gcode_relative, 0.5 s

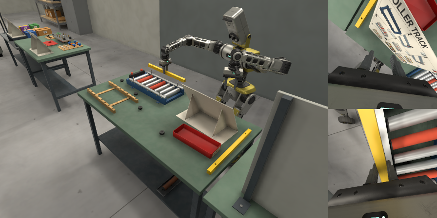R 488 -417 138, 0 0 -100, 97 25 0, 24. L 429 329 318, 0 0 -100, 72 -69 0, 47. Base. Camera 1340 1134 937, -39 -72 -57, -88 48 0

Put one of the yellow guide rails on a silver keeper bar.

T1 G91 G1 X19.3 Y6.8 Z-4.0 A0.0 B0.1 C0.6 S0.0
